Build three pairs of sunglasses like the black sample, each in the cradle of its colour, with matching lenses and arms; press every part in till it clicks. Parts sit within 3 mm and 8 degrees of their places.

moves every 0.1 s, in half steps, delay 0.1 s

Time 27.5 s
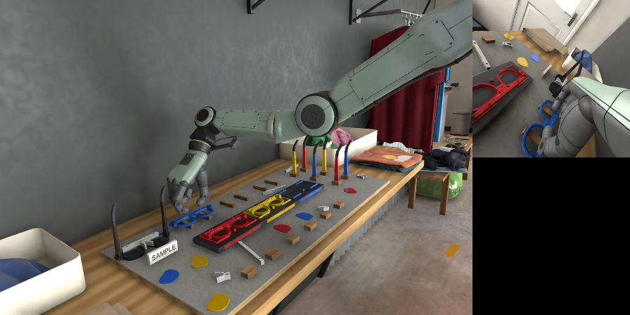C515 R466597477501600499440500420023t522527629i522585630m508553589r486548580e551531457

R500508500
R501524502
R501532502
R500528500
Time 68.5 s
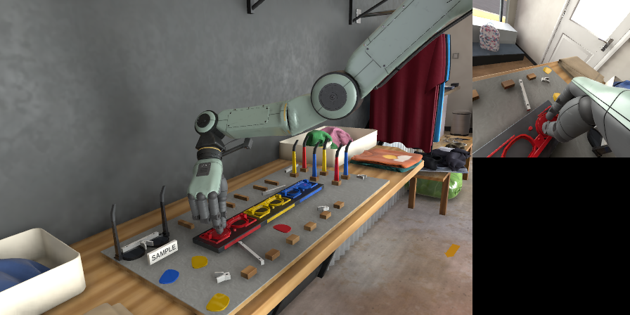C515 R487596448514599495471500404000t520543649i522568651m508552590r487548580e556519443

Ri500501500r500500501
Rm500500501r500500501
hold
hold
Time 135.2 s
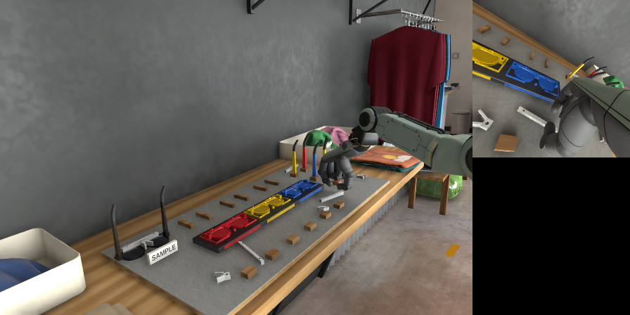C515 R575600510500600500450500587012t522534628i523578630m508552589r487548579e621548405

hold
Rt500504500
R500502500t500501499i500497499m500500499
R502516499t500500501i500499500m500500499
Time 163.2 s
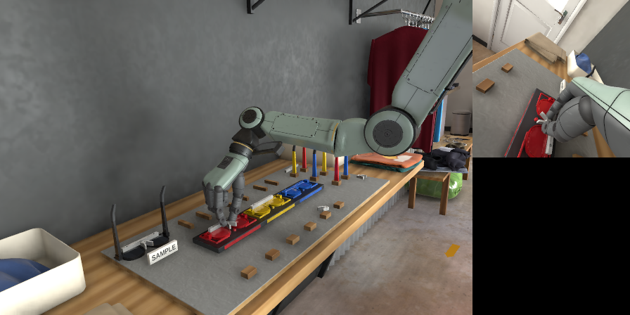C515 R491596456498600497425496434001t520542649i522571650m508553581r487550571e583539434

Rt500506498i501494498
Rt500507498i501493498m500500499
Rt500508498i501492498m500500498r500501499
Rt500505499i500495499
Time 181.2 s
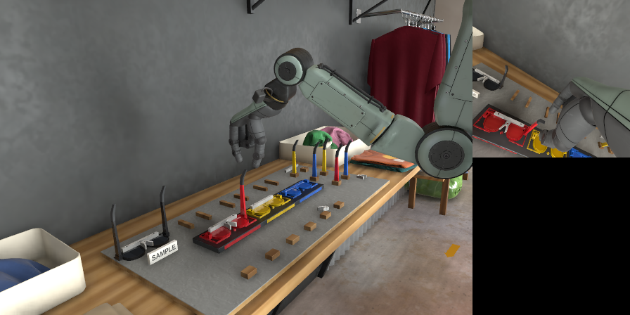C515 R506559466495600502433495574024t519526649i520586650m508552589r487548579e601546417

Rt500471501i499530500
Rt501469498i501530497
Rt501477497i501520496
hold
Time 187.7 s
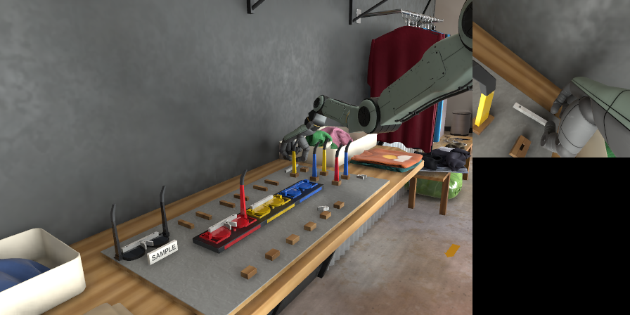C515 R557601595500600500424500565008t522537628i524576630m507552589r487549580e601541495

hold
hold
R499516498
R499530496
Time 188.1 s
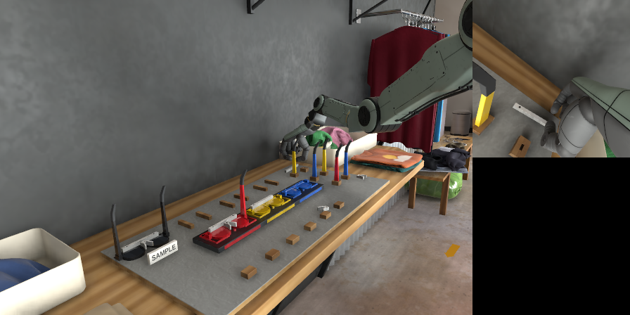C515 R557600595500600500424500565008t522537628i524576630m507552589r487549580e601540495

R499530496
R500522500
R500514500
hold
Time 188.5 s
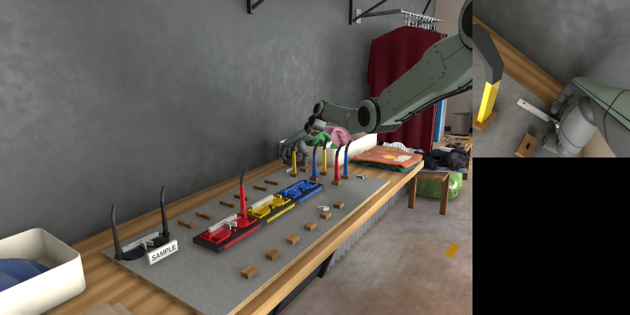C515 R556606594500600500424500565008t522537628i524576630m507552589r487549580e601540495

hold
Rt500501500i500499500
Rt500504500i500495500
hold
Ri500495500
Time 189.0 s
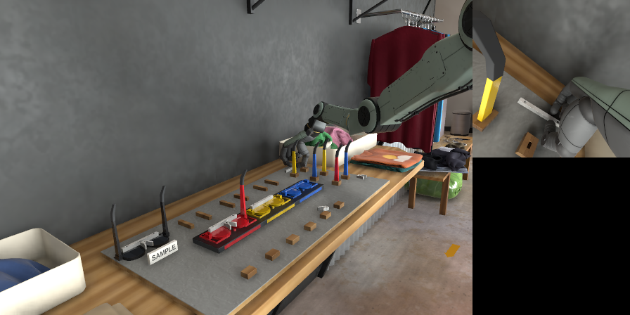C515 R556607594500600500424500565005t522539628i524573631m507552589r487549580e601540495

Rt500502500i501495500
Rt500502500i501495500
Rt500503500i501495500
Rt500504500i500495500
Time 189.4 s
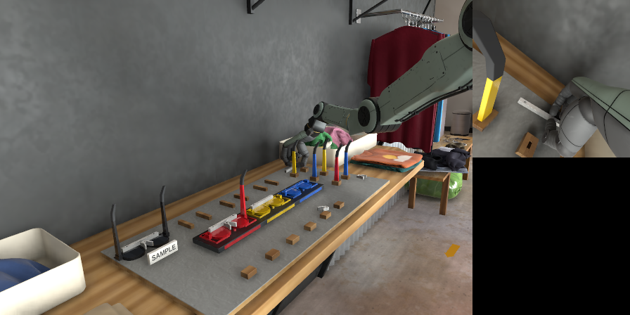C515 R556607594500600500424500565000t522542629i525567631m507552589r487549580e601540495

Rt500500499i500499499
Rt500502498i500497497m501500498r500500498
Rt501505497i501495496m501500496r500500496
Rt501507497i501494497
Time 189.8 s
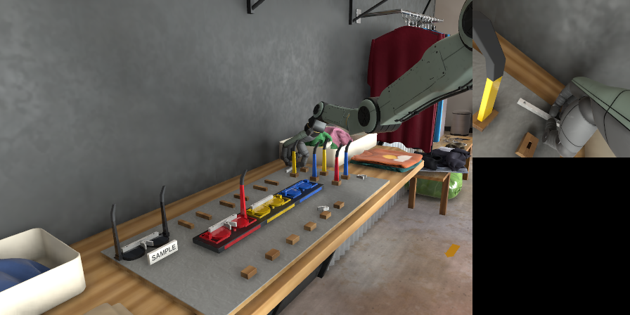C515 R556607594500600500424500565000t522542628i525566630m508552588r487549579e601540495

R500498500i501494497m500500496r500500496
R500490500i501493497m500500496r500500497
R500482500m500500496r500500497
R500472500m500500496r500501497
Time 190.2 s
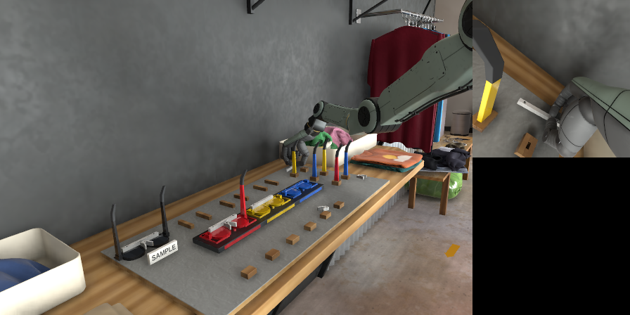C515 R556605594500600500424500565000t522543628i525566630m508553583r487549574e601540495

R500468500
R500478500t501507497m500500496r500501497
hold
R500500500m500501497r500501497
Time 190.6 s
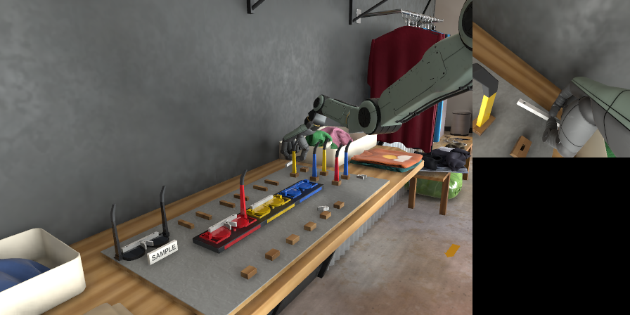C515 R556600594500600500424500565000t522543628i525565631m508553578r487550570e601541495

hold
R497498499
R488490492r500501499
R471482482500502500500
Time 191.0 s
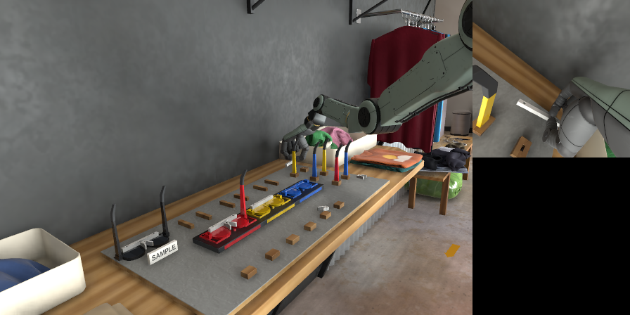C515 R556600594500600500424500565000t522543628i525565631m508554576r487551568e601541495

R441484466501504502500
R410490448501504502500
R393496438501504504500
R392498429503504503500
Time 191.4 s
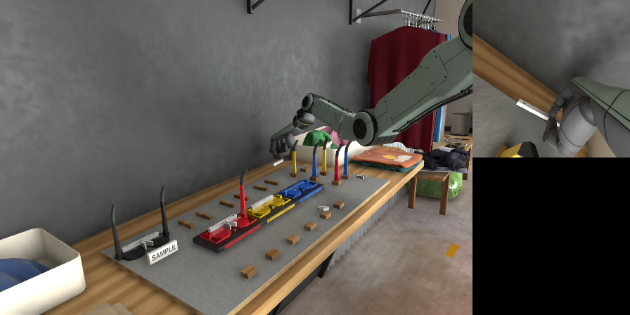C515 R541597585499600501425498567000t522543628i525565631m508554576r487552568e595548489

R408500416503504503500
R428500406502504506500
R464500407502504506500
R502500413501504504500
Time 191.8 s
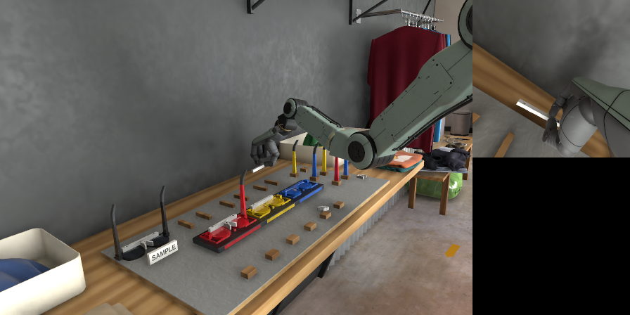C515 R522596567495600504428494569000t522543628i525565631m508554576r487552568e588559475

R523502417501504502500
R542502416501504502500
R563502416501504502500
R576502415499504503500
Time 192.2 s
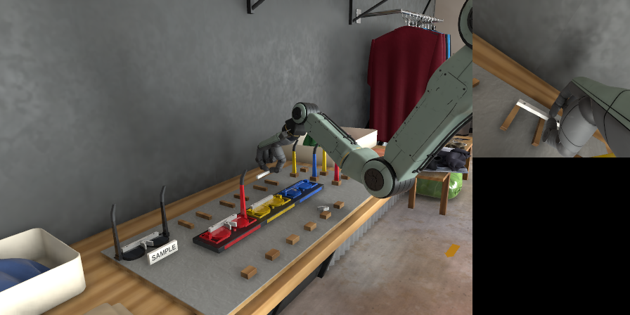C515 R529596548494600506431491571000t522543628i525565631m508554576r487552568e593573458

R580500416499502503500
R572500428501502502500
R555502450
R531504470
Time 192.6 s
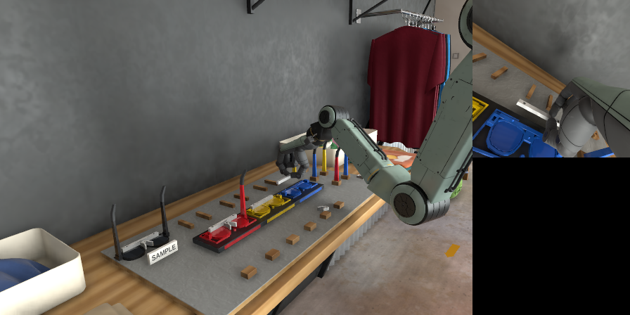C515 R544596531491599508433488573000t522543628i525565631m508554576r487552568e605583441

R513502490497500499500
hold
hold
hold
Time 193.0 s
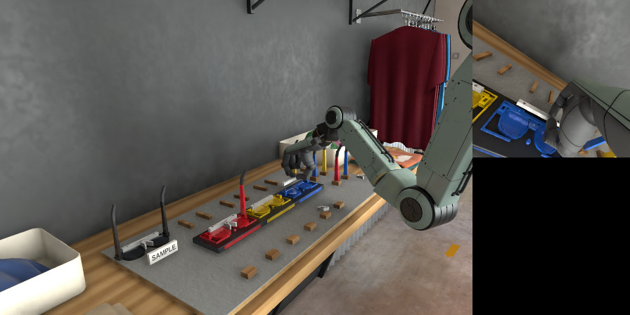C515 R547596528491599507433489573000t522543628i525565631m508554576r487552568e607585437

R502514499500502500500
R504524499503504501500
R502520499
R500510500
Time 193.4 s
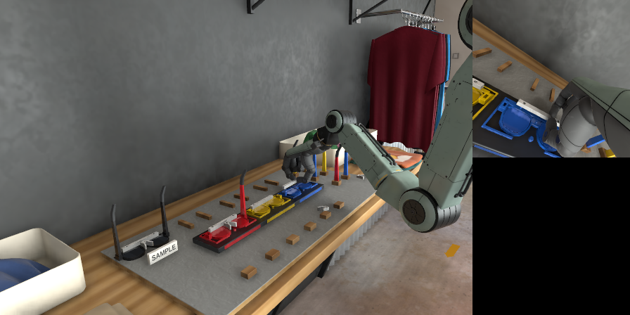C515 R547600528491599508434488574000t522543628i525565631m508554576r487552568e608585435

R500506500
R500506500
R500504500
hold
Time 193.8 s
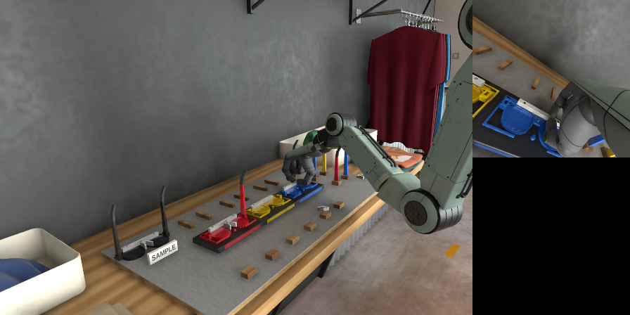C515 R547601528491599509434488574000t522543628i525566631m508554576r487552568e608586434

hold
R500508500t502510496i502490494
R502512499t502512495i503488492
R501516497i503487492
R501520497
